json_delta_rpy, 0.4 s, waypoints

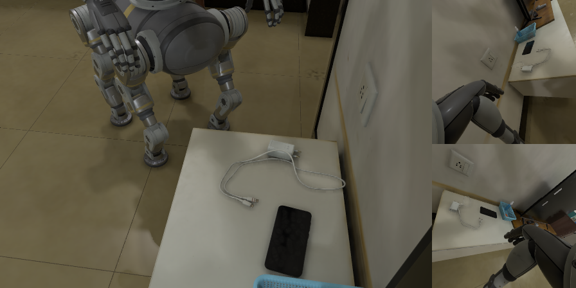R 470 -333 294, -1 0 -100, 100 0 -1, 81, tips 13 -10 103, 18 89 104, 3 90 105, -11 90 102, -24 88 86. L 419 92 233, -1 0 -100, -100 0 1, 81, tips 13 10 103, 18 -89 104, 3 -89 105, -11 -90 102, -24 -88 86. Camera 1138 -594 704, -58 43 -70, 60 80 0

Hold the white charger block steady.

{"right": {"position": {"x": -17.9, "y": -0.6, "z": -87.9}, "rotation": {"roll": 0.2, "pitch": 5.9, "yaw": 0.0}}, "left": {"position": {"x": -16.1, "y": -0.6, "z": -76.7}, "rotation": {"roll": 0.2, "pitch": 4.1, "yaw": 0.0}}}
